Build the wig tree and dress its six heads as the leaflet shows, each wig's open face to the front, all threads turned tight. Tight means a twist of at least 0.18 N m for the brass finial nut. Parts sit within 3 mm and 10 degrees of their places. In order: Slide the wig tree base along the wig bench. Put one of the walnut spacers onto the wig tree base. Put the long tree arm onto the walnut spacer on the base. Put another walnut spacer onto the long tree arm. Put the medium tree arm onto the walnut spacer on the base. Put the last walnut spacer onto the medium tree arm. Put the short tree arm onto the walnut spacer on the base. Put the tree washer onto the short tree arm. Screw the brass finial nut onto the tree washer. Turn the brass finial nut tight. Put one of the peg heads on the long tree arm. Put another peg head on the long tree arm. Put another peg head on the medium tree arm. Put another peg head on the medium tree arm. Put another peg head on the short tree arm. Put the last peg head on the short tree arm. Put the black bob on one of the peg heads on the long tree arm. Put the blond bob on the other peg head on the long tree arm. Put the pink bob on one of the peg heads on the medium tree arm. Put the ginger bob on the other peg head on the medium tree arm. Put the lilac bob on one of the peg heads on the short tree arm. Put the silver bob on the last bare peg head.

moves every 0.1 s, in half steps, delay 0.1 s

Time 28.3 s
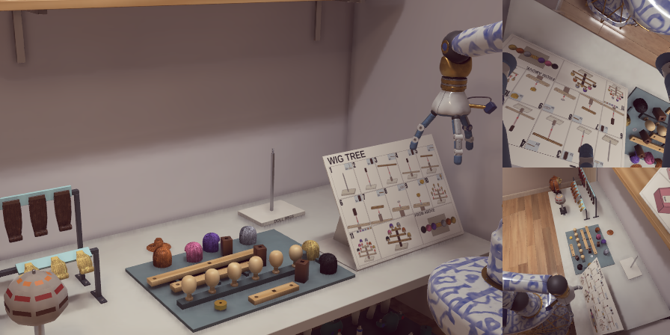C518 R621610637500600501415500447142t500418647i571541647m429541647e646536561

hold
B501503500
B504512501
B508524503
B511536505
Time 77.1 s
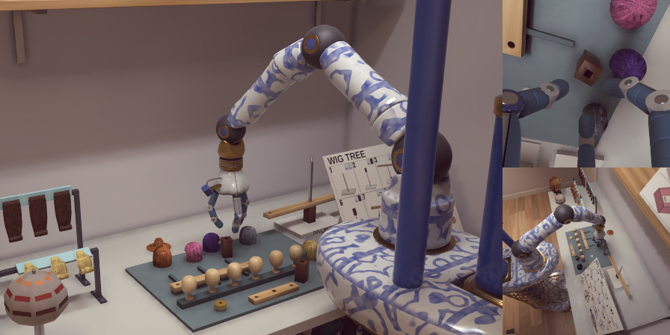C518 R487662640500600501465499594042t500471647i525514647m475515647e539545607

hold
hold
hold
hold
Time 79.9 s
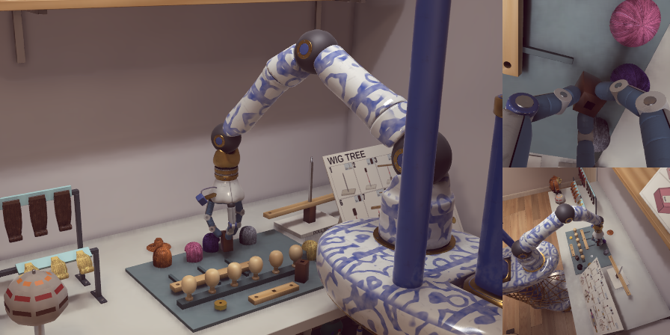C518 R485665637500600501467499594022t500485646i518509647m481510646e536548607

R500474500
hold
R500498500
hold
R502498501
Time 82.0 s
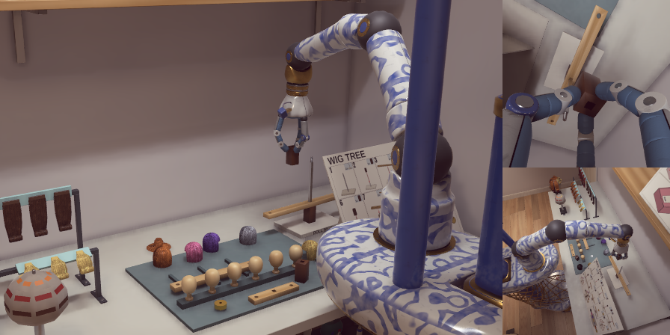C518 R529623685497600503446495584022t500485645i518509647m481510646e570538616

R545470550500494500500
R534484535
R517494517503498499500
R504498506
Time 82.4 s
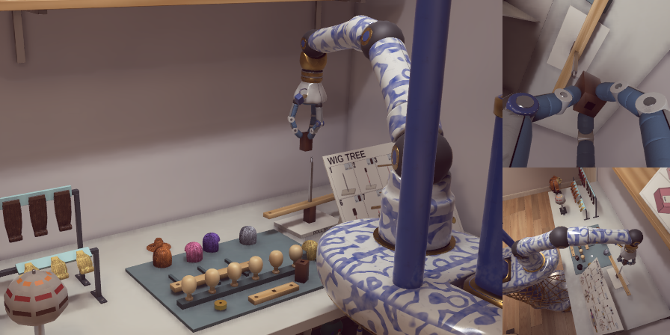C518 R540615697496600503442495581022t500486646i517510647m481510646e573544620

R500498500
hold
R503500499
R513506490502496501500
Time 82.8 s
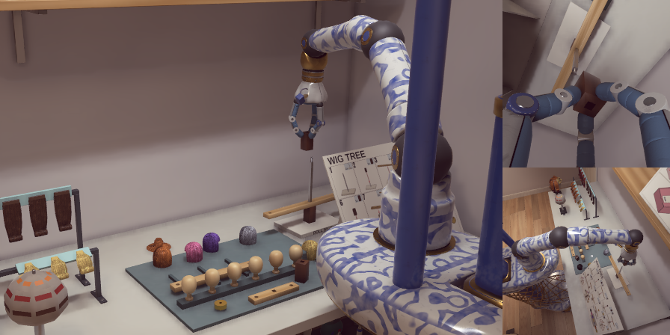C518 R540615697496600504441494581022t500486646i517510647m481510646e574544620

R522512481503494499500
R520518482503494499500
R507522492
R503524499
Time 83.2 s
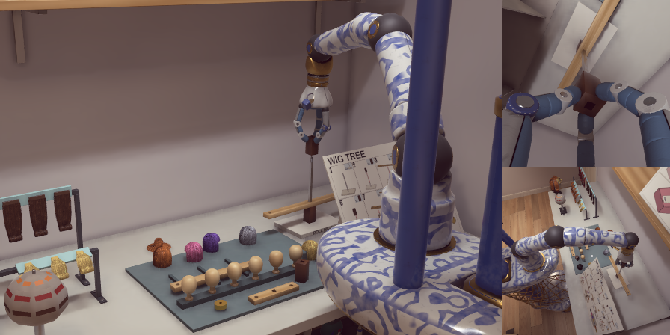C518 R544618694497600506438493578022t500486646i517510647m481510646e577540618

R500524500
R500522500t500504498i486496494m514497495
R500524500
R501534498
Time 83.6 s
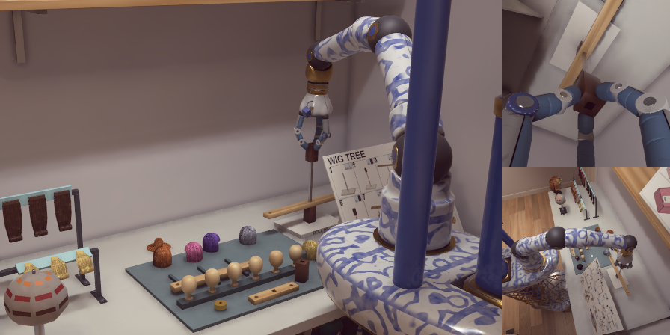C518 R544623694497600506438493578022t500486646i517510647m481511647e577541618

R500546500
R500556500
R500562500
R501566498
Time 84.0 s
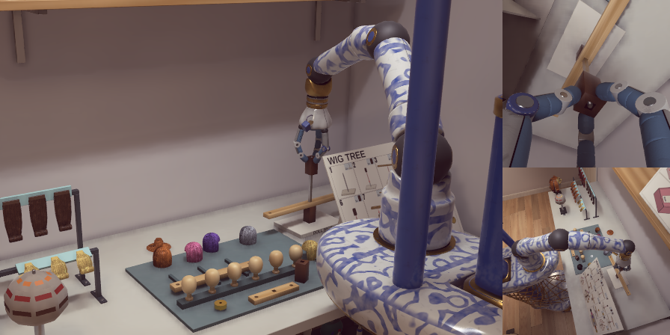C518 R544634694497600506438493578022t500486645i517510647m481511647e577544620

R501566498e504530519
R500562500
R500558500
R499544497500500500500
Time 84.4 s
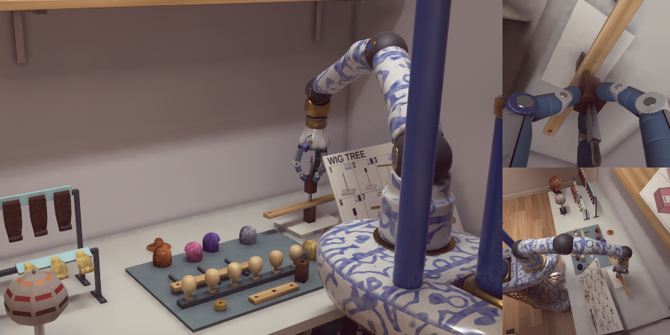C518 R544648694497600506438493578022t500486645i517510647m481511647e577550624

R501528498
R500514500
R500504500t500503499
hold
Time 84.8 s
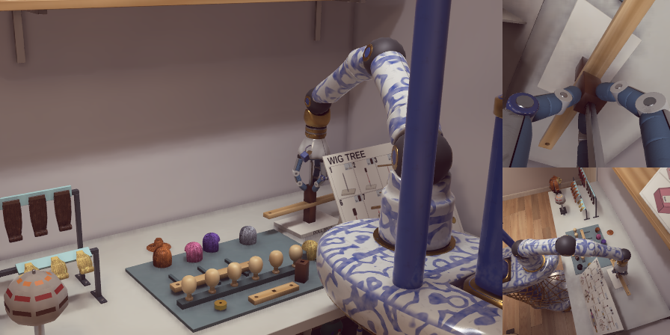C518 R544654694497600505438494579022t500486645i517510647m481511647e576554626

hold
Rm514496494
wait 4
R500498500t500502499i493498497m507498497
Rt500501500i499500500m501500500
Rt500499500i501500500m499501500
Rt500498500i501501500m499501500
Rt500497500i501501500m498501500
